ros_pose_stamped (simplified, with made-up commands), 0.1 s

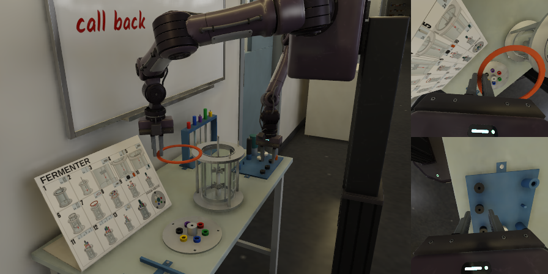R 277 -348 59, 0 0 -100, 100 -7 0, 40. L 530 177 259, 1 -1 -100, -84 -54 0, 10. Base. Camera -51 1050 691, 39 -85 -34, -91 -41 -2
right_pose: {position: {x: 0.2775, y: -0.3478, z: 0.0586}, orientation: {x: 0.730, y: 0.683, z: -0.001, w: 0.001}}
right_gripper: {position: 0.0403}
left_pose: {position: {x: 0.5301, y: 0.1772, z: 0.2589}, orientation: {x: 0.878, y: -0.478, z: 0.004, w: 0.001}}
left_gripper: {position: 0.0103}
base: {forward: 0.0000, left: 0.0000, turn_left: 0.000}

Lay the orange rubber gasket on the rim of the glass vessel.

right_pose: {position: {x: 0.2775, y: -0.3477, z: 0.0586}, orientation: {x: 0.730, y: 0.683, z: -0.001, w: 0.001}}
left_pose: {position: {x: 0.5128, y: 0.1327, z: 0.2817}, orientation: {x: 0.904, y: -0.428, z: 0.003, w: 0.001}}
left_gripper: {position: 0.0000}
